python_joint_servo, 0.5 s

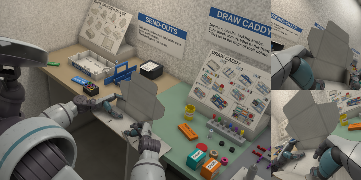R joints 44 33 -37 106 57 -39 52, 686 21 892, -6 85 -52, 100 7 0, 29, tips 22 34 154, 30 83 154, 6 83 154. L joints 36 20 -4 84 106 -43 -31, 786 165 884, 25 -90 -34, -85 -4 -52, 59, tips 28 -20 153, 30 -100 155, 6 -99 154. Torso joints 487. Base. Camera -224 -779 1963, 63 54 -56, 69 -72 7
right.servo_j([0.773, 0.576, -0.648, 1.858, 0.993, -0.681, 0.906])
right.gripper.move(0.029)
right.move_thumb(0.022, 0.034, 0.154)
right.move_index(0.030, 0.083, 0.154)
right.move_middle(0.006, 0.083, 0.154)
left.servo_j([0.625, 0.347, -0.072, 1.469, 1.858, -0.742, -0.541])
left.gripper.move(0.059)
left.move_thumb(0.028, -0.020, 0.153)
left.move_index(0.030, -0.100, 0.155)
left.move_middle(0.006, -0.099, 0.154)
torso.move(0.487)
base.move(0.000, 0.000, 0.000)

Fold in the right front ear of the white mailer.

right.servo_j([0.749, 0.709, -0.611, 1.859, 1.196, -0.635, 0.774])
right.gripper.move(0.030)
right.move_thumb(0.022, 0.033, 0.154)
left.servo_j([0.622, 0.336, -0.067, 1.458, 1.863, -0.745, -0.568])
left.gripper.move(0.064)
left.move_thumb(0.022, -0.014, 0.153)
left.move_index(0.030, -0.098, 0.155)
